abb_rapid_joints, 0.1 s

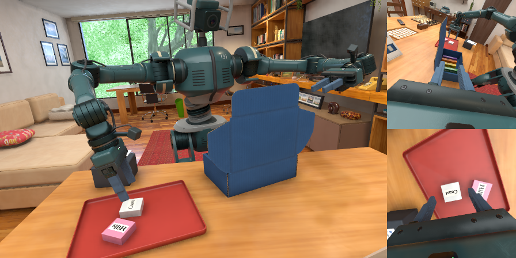R joints 100 62 -118 76 -66 67 -71, 509 -402 81, 6 25 -97, 98 -21 1, 78. L joints 74 71 -73 90 -24 70 99, 469 247 266, 7 -95 -30, -100 -7 1, 32. Torso joints 373. Base. Camera 1052 -361 377, -92 26 -29, 29 95 -7
T_ROB_R: MoveAbsJ [100.3,61.8,-118.1,76.3,-65.8,66.9,-71.1], vmax, fine, tool0;
T_ROB_R: g_MoveTo 78.3;
T_ROB_L: MoveAbsJ [73.6,71.5,-72.7,89.9,-24.2,70.1,99.2], vmax, fine, tool0;
T_ROB_L: g_MoveTo 31.7;
Set_torso [372.6];
Set_base [0.0,0.0,0.0];

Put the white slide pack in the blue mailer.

T_ROB_R: MoveAbsJ [99.6,61.7,-118.2,76.4,-66.1,66.0,-71.0], vmax, fine, tool0;
